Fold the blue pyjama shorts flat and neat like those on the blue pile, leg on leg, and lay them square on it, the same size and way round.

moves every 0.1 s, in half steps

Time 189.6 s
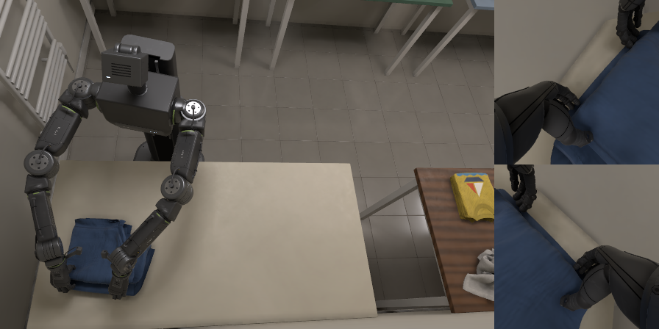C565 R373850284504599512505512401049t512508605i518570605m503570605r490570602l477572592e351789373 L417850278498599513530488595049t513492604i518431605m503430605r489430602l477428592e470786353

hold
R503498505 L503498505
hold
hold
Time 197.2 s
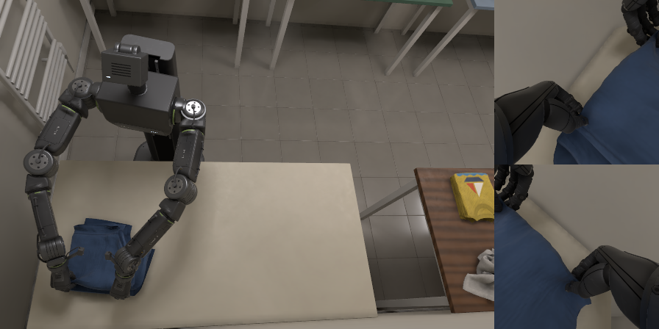C565 R375847279505600501505501400005t514528605i517546606m504545606r489543603l476544592e351788373 L419847273495600502530500595004t516470605i519453607m505455606r489456603l477458592e473784353

R501496498t499499498i501507498m499507499r501510499l500508500 L501496498t496504499i499494498m498492499r501492499l500489500
R500496498t498502499i501502499m499503500r500506499l501503499 L500496498t496500499i499499498m498497499r500496499l500495500
R500496498t498497498i500508498m499508498r500507499l500507499 L501496498t497504499i499494498m498492499r500493500l499492500
R500496498t499499499i500505499m500504499r500502500 L500496498t498501499i499496499m500497500r500496500l500496500
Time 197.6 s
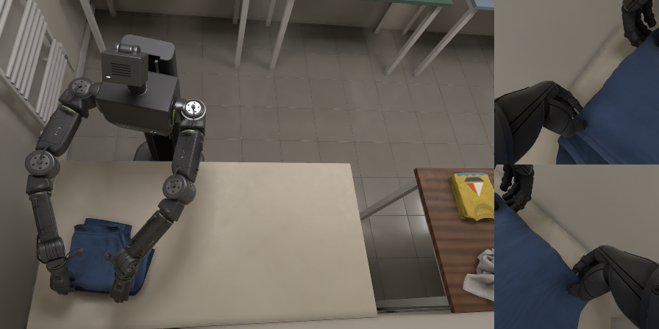C565 R375847278505600501505501400014t512526604i518553605m503553605r490553602l477552592e352788373 L419847272495600502530500595015t512475604i517447604m502447605r490448602l476447592e472785353

R501496498t499494499i500508499m500506500r500506500l500507500 L501496498t498505499i499492499m501495500r500494500l501493500
R501496498t500495500i500503501l500506500 Lt500504500i500496501m501497501l501495500
Rt500495500i500503501m500504500r500505500l500506500 L500498500t501505500i501497501m500496500r500495500l500494500
R500496500t501497501m500502500r500503500 L500498500
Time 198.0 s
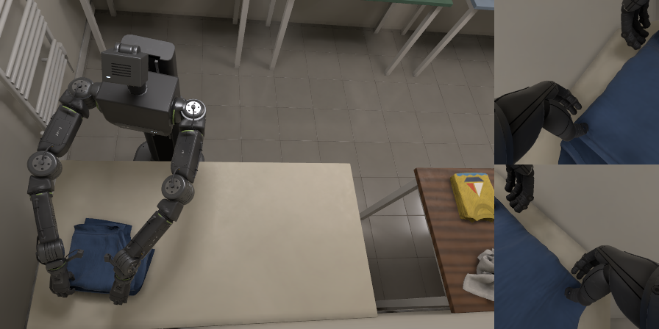C565 R375847277505600501505501400025t512521604i518558605m503558605r490558602l477560591e354789372 L419846271495600502530500595025t512479604i517441605m503442605r490442602l477440592e471786353

R500494502 L500496500t501501500m500498500
R500494502 L500494502
R501490504 L503490503
R501488504 L501486506
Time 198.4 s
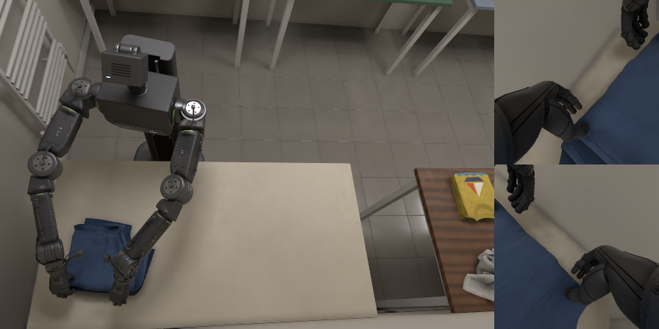C565 R375846277505600501505501400027t513519605i518559605m503558605r490559602l477561591e354789372 L418846271495600502530500595026t512480604i518441605m503441605r490441602l477439592e470786353

R499484506 L503484505
R499480506 L501482506
R501478506 L501478506
R501474506t500499500i500501500m500502500r500502500l500501500 L502474508t500502500i500498500m500499500r500498500l500499500
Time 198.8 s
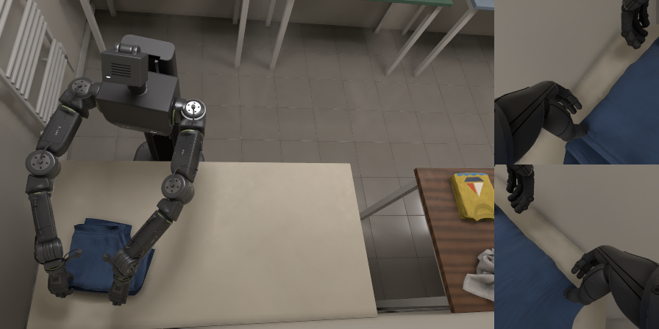C565 R375843277505600501505500400027t513519605i518559605m503558605r490559602l477561591e353787372 L419843271495600502530500595026t513480604i518441605m503441605r490441602l477439592e471784353

R502470508 L502468508
R500466510t500498500i500502500m500503500r500502500l500502500 L502466510i500498500m500498500r500498500l500498500
R502456518 L502456518
R503448528t500498500i500502500m500502500r500502500l500503500 L505446530t500502500i500498500m500498500r500498500l500498500
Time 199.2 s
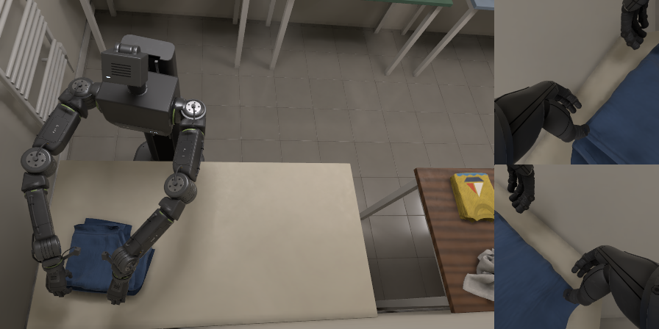C565 R375837278505600501505500400031t512518605i518561605m503561605r490561602l477563591e351784373 L419837272495600502530500595030t512482604i518439605m503439605r490439602l477437592e473781353

R504440540e454450522 L508440543
R505436552t500498500i500502500m500502500r500502500l500503500 L511436555t500503500i500498500m500498500r500498500l500498500
R504440561500502498500 L513442563500498500500m500498500e556438509
R505450565t500497500i500502500m500502500r500502500l500502500 L514450567t500503500i500498500m500497500r500498500l500497500e552442512
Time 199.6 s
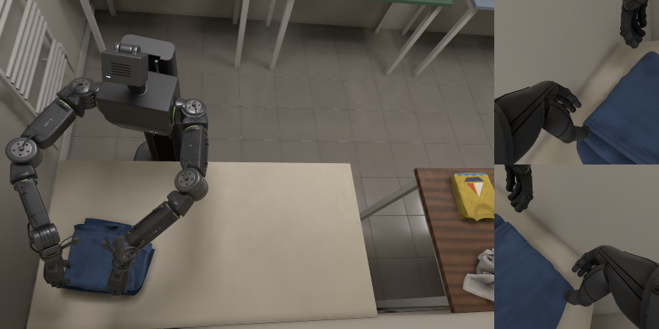C565 R376827286505600500505500400035t512516605i518563605m503563605r490563602l477566591e342775377 L420827280495600501529501596035t512484604i518437605m503437605r490437602l477435592e483770353

R504458569t500498500 L515458570500496500500m500498500e549446515
R503462573500504500500t500497500i500502500m500502500r500502500l500502500 L516462574t500502500i500498500m500498500r500497500l500498500e549450517
R503464580r500502500 L517464578502496501500i500498500r500498500
R504464583500504500500t500498500i500503500m500502500r500502500l500502500e453464542 L516466583502496501500t500502500i500498500m500498500r500498500l500498500
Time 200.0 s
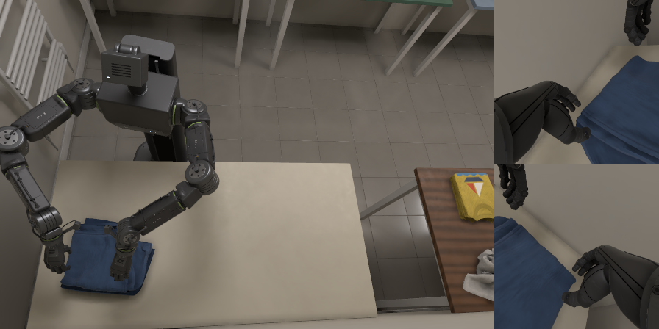C565 R376821298505600499503499400039t512513605i518565605m503565605r490565602l476568591e332769383 L422821292495600501528501596039t512486604i518435605m503435605r490434602l476433592e492761356

R503468588502504500500r500502500 L517468586502494500500
R504470592502504500500t500498500i500503500m500502500r500502500l500502500 L518470590t500503500i500498500m500498500r500498500l500497500
R502474594r500502500 L518474592502496500500
R503476596502504500500t500497500i500502500m500502500r500502500l500502500 L518476592502496500500i500497500m500498500r500497500e537466524
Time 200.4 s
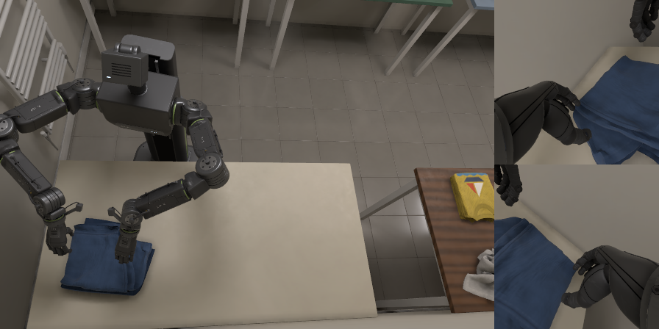C565 R377817312505600499500499400043t512512605i518568605m503567605r490568602l476569591e324764391 L425817307494600501525501597044t512489604i518433605m503433605r489432602l476430592e500755360

R500480595r500502500 L518480592r500498500
R500484595502504500500i500502500m500502500r500502500l501502500 L518484592502496500500t501502500i500498500m500498500r500498500l501498500
R500486593t501498500r500502500e466486547 L518488590
R501488590t501498500i500502500m500503500r500502500 L517490588502496500500t500503500i500498500m500498500r500498500l500498500
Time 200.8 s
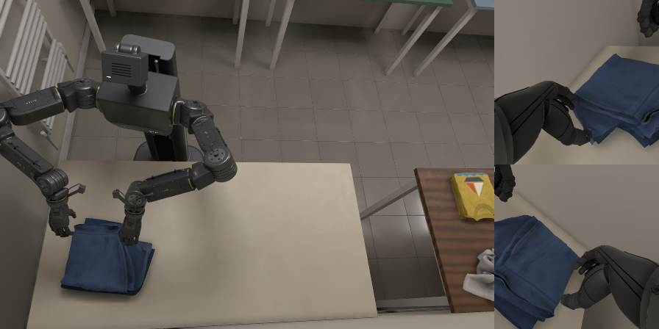C565 R376814328505600499498499400048t512509605i518570605m503569605r489570602l477572591e317763400 L428814321494600501523501597047t513491604i518431605m503431605r489430602l477428592e506750364

R502492586502502501500l500502500 L516492583m500498500
R501494582t500498500i500502500m500503500r500502500l500502500 L517494578i500498500r500498500l500499500e519482518
R501496574502502500500 L516496572500498500500t500502500i500498500m500498500r500498500l500499500
R500496566502502500500 L514498565
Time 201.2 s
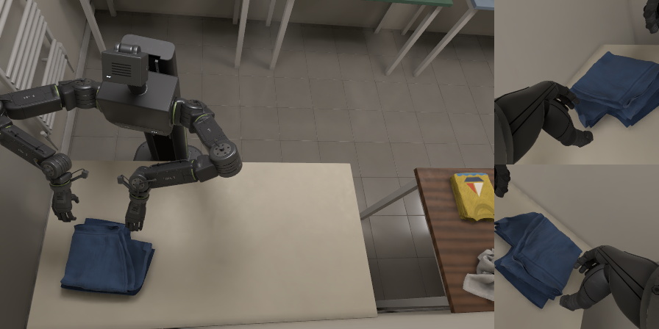C565 R377813341505600499497499400052t513507605i518571605m503572605r489572602l477574591e313762407 L430813334494600500521501598052t512493604i518429605m503429605r489428602l477426592e510747368

R501498547 L509498545
Ll500499500
hold
hold
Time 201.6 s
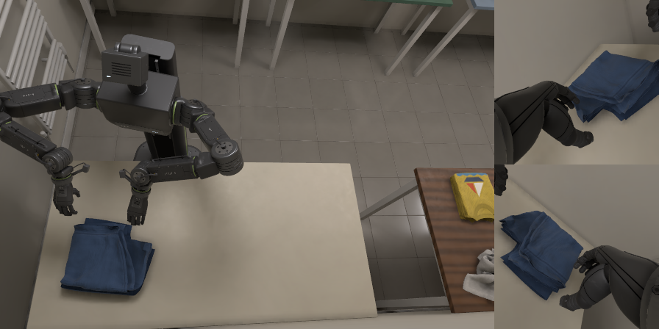C565 R376813345505600500497500400052t513507605i518572605m503572605r489572602l477574591e311762409 L431813338494600500521501598053t512493604i518428605m503428605r489428602l477426592e511747369

hold
hold
R503506495
R505516488
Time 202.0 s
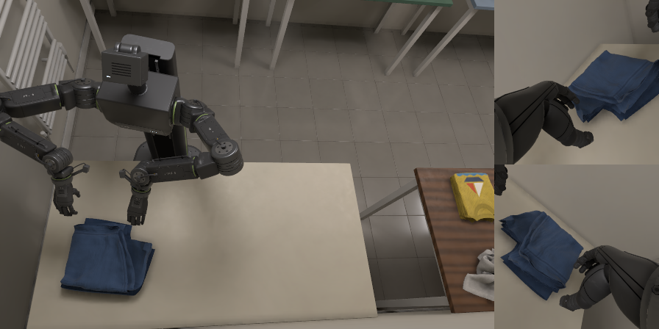C565 R377813345505600500497500400052t513507605i518572605m503572605r489572602l477574591e311762409 L431813338494600501521501598053t512494604i518428605m503428605r489428602l477426592e511747369

R508526482500502500500
R509530477
R510534475
R510536475498502500500
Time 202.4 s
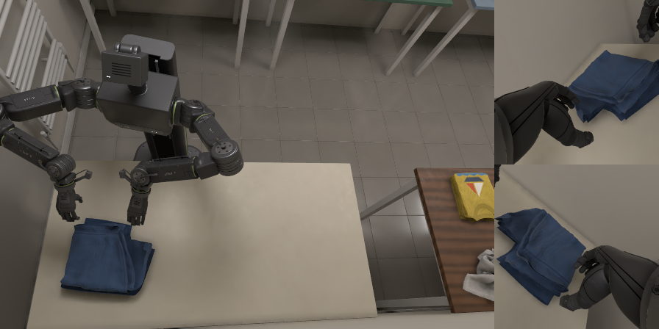C565 R378819340505600500496500400052t513507605i518572605m503572605r489572602l477574591e313764405 L431813338494600501521501598053t512494604i518428605m503428605r489428602l477426592e511747369

R512540474
R512542474e519512469
R512544474500502500500
R510546475
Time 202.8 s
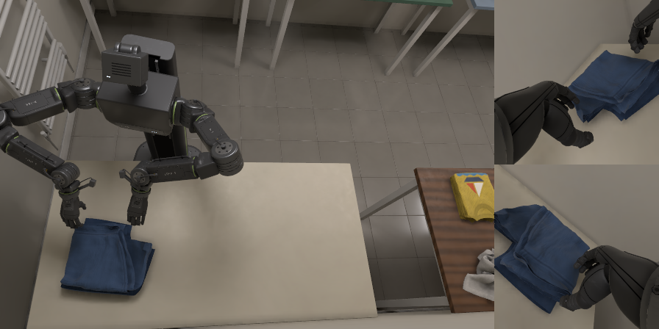C565 R380826336505600500495500400052t513507605i518572605m503572605r489572602l477574591e315766400 L431813338494600501521501598053t512494604i518428605m503428605r489428602l477426592e511746369

R509548479500502500500
R508550482498504500500
R507550486
R506550490
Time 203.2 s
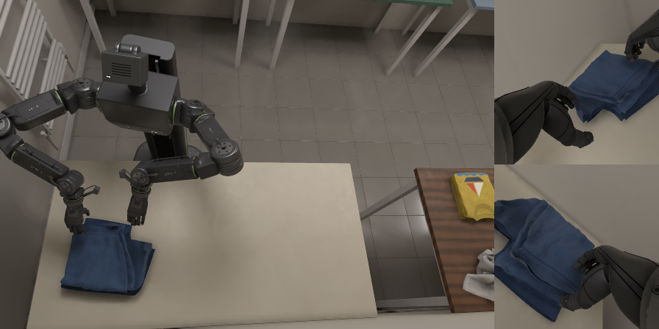C565 R381834332505600500493500400052t513507605i518572605m503572605r489572602l477574591e318770396 L431813338494600501521501598053t512494604i518428605m503428605r489428602l477426592e511746369

R504552493
R505552495500500500500e512522483
R503548497
R504544499
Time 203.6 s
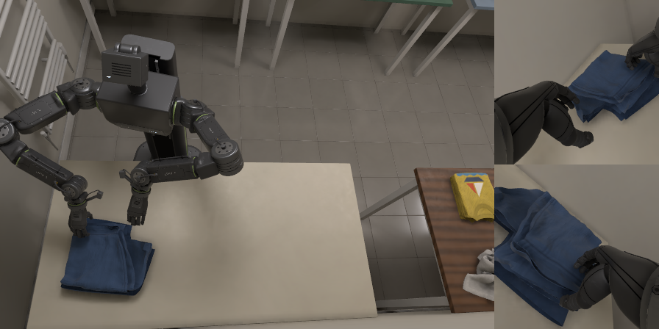C565 R382843331505600500493500400052t513507605i518572605m503572605r489572602l477574591e320774394 L431813338494600501521501598053t512494604i518428605m503428605r489428602l477426592e511747369

R502536501
R501530504
R500522508
R502518510
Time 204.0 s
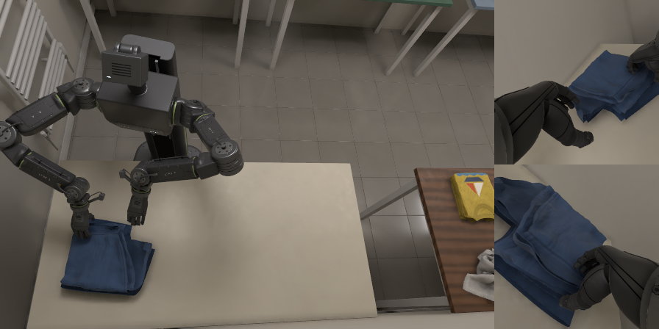C565 R382848332505600500493500400052t513507605i518572605m503573605r489572602l477574591e320777393 L431813338494600501521501598053t512494604i518428605m503428605r489428602l477426592e511747369

R503516514
R501512514
R502510516i499500500m501499500
R501506514
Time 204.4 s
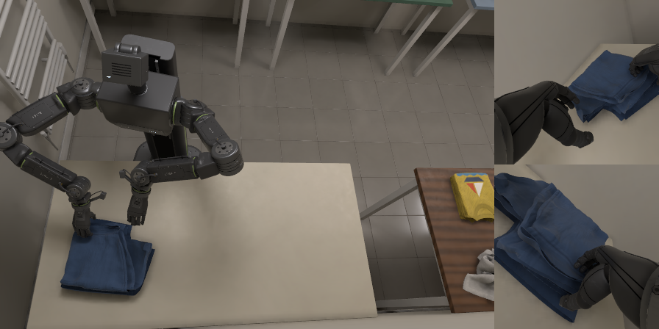C565 R382850334505600499493500400053t513507605i518573605m503573605r489572602l477574591e320779393 L431813338494600501521501598053t512494604i518428605m503428605r489428602l477426592e511747369

R501504512
Ri500499501
R501502504m500498501
hold
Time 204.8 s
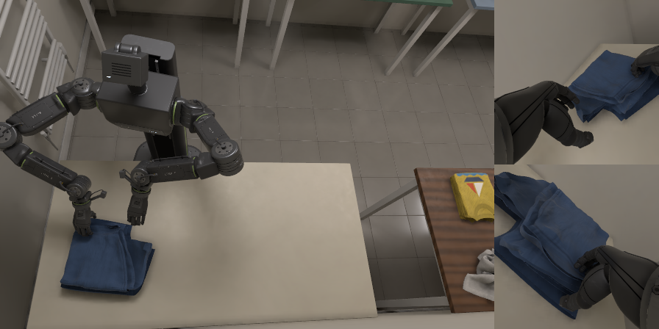C565 R382850335505600499493500400054t513507605i517573606m504573606r489572602l477574591e320779393 L431813338494600501521501598053t512494604i518428605m503428605r489428602l477426592e511747369

Rm500497500
hold
R501500504i500498500
R501500506
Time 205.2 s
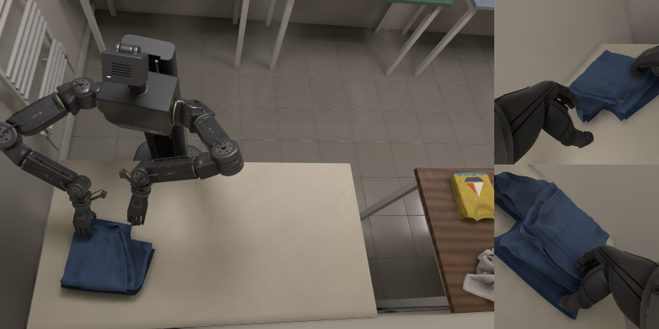C565 R382850335505600499493500400053t513507605i517572606m504572605r489572602l477574591e320779393 L431813338494600501521501598053t512494604i518428605m503428605r489428602l477426592e511747369

R502500508i500498499
R500500510m499498500
R501500512
R501500514
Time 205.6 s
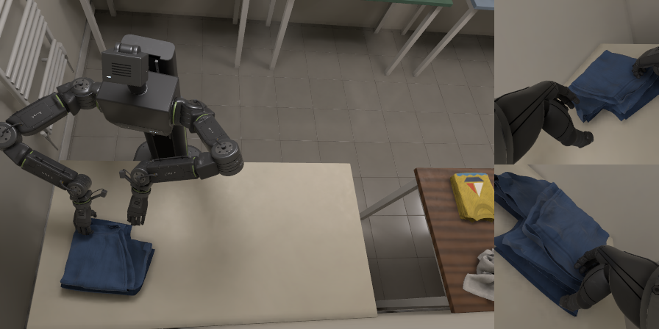C565 R382850336505600499493500400052t513507605i517571605m503571605r489572602l477574591e319779394 L431813338494600501521501598053t512494604i518428605m503428605r489428602l477426592e511747369

R503502514
R503502514
R501502514i501500500
R501500514m501500500
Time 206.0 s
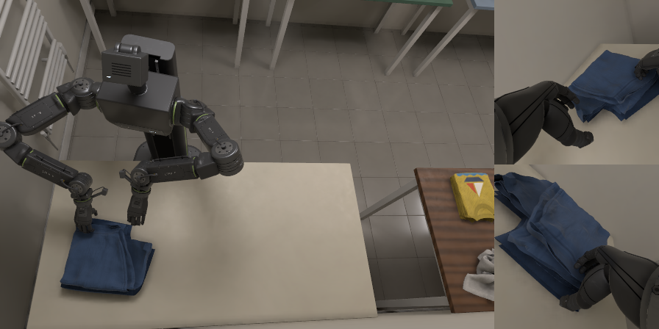C565 R383851338505600499493500400052t513507605i518571605m503571605r489572602l477574591e319780394 L431813338494600501521501598053t512494604i518428605m503428605r489428602l477426592e511747369

R501500512
R502500510
R502500508i500500501
hold
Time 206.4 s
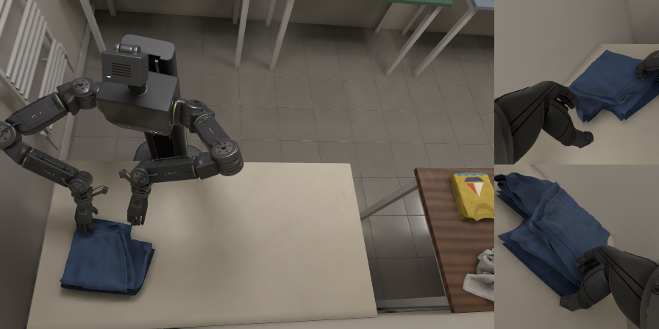C565 R383851339505600499493500400053t513507605i518572605m504573605r489572602l477574591e318780394 L431813338494600501521501598053t512494604i518428605m503428605r489428602l477426592e511747369

hold
Ri499499500
hold
hold
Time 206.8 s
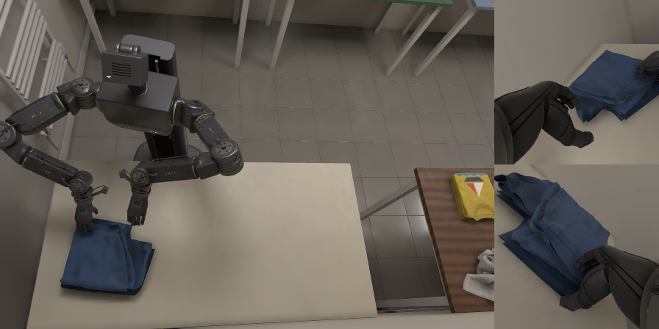C565 R383851339505600499493500400053t513507605i517573606m504572605r489572602l477574591e318780395 L431813338494600501521501598053t512494604i518428605m503428605r489428602l477426592e511747369

R500494502m499498500
R500488502
R500480502i500498500
R501474504e499482502
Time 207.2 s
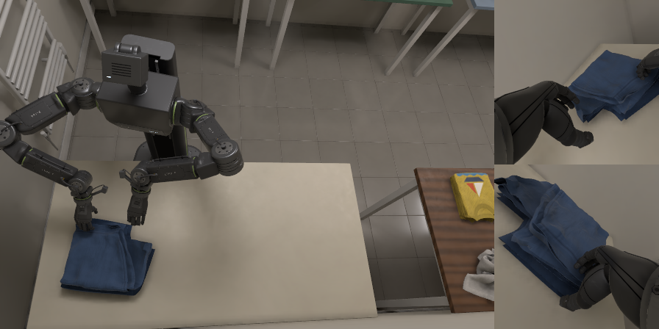C565 R383849339505600499493500400052t513507605i517572606m503571605r489572602l477574591e318779395 L431813338494600501521501598053t512494604i518428605m503428605r489428602l477426592e511747369

R501468504i500499500e500476502
R499460504i500501500m501501500
R495450503 L494502501500498500500
R489440507 L487506499
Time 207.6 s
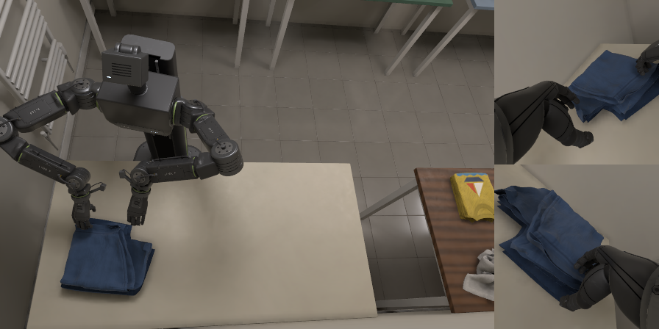C565 R383843340505600499493500400052t513507605i517572606m503571605r489572602l477574591e317775396 L431813338494600501521501598053t512494604i518428605m503428605r489428602l477426592e511747369

R478428512 L481512498
R465418517 L479514497500498500500
R453416520 L476518495
R447420521e464468564 L474518496500498500500
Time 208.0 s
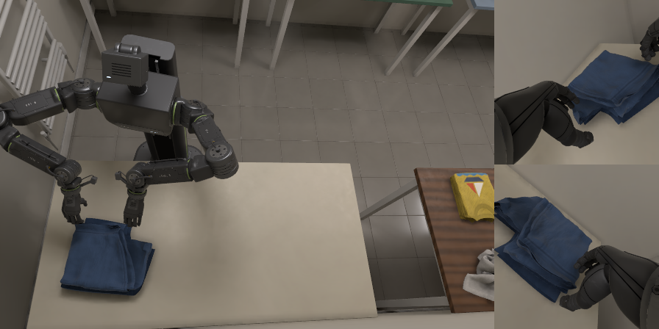C565 R376829342505600499493500400052t513507605i517572606m504572605r489572602l477574591e313770403 L427816337494600501520500598053t512494604i518428605m503428605r489428602l477426592e507747366

R445428520500498500500e467474566 L472520494500498500500
R445438518 L470524495500498500500
R445446518500496500500 L468526493
R447454517 L465528492500498500500
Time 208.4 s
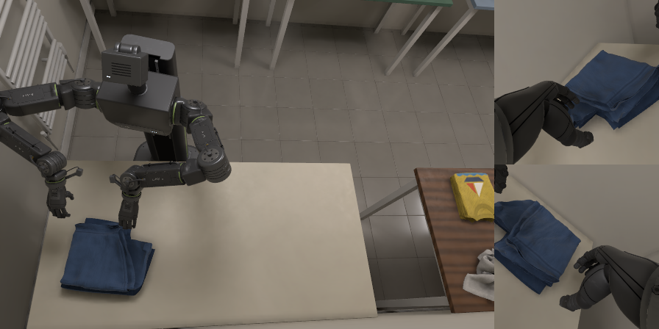C565 R367819345505600499495500400052t513507605i517572606m504572605r489572602l477574591e307767414 L422820336495600501519500598053t512494604i518428605m503428605r489428602l477426592e501749363

R448460517500496500500 L461530493
R452466516 L459534491498498500500e446516480
R456474513 L454538490498498500500
R464480511 L450544489
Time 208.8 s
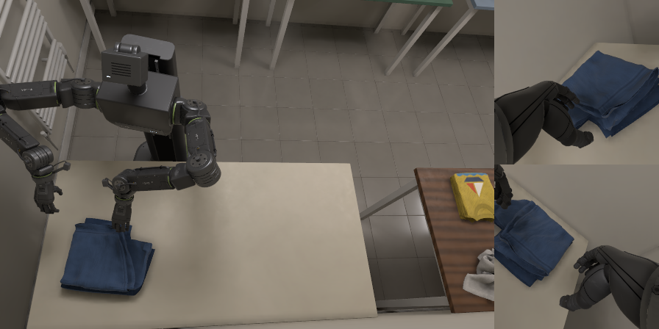C565 R359814347505600499496500400052t513507605i517572606m504572605r489572602l477574591e303768423 L415826334495600501518500598053t512494604i518428605m503428605r489427602l477426592e493752360

R475486508 L446546488
L445548487
L450548489
L459548491
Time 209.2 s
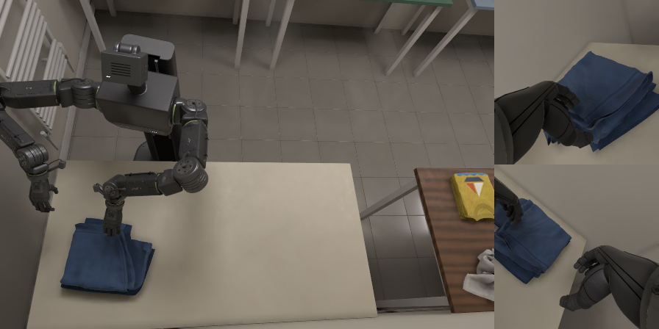C565 R356813347505600499496500400052t513507605i517572606m504572605r489572602l477574591e302769426 L406833332495600501517500598053t512494604i518428605m503428605r489427602l477426592e482757356

R502500501500498500500 L473546498
L484542502e485550487
L493538504
L497536503
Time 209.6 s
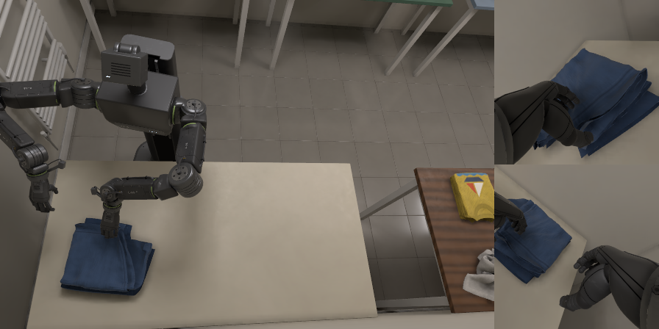C565 R356813347506600499497500400052t513507605i517572606m504572605r489572602l477574591e302769426 L402841331495600501517500598053t512494604i518428605m503428605r489427602l477426592e478765354

L499534504
L499530504
L501526506
L502522508
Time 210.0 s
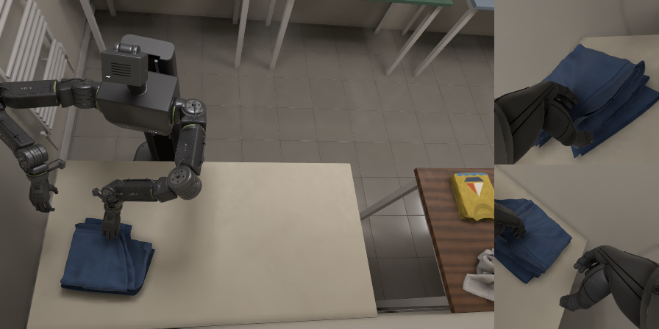C565 R356813347506600499497500400052t513507605i517572606m504572605r489572602l477574591e302769426 L402846332495600500517500599053t512494604i518428605m503428605r489427602l477426592e477769354

L503518512
L503516514
L504514516
L504512516
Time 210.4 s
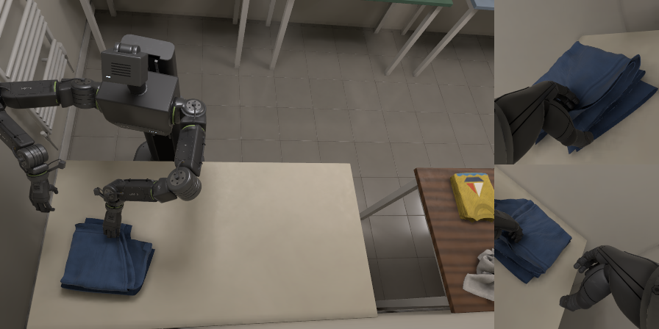C565 R356813347506600500497500400052t513507605i517572606m504572605r489572602l477574591e302769426 L402849334495600500517501598053t512494604i518428605m503428605r489427602l477426592e477771353

L503508514
L505506513r500501500
L505504513m501501500
L505502513r500502500
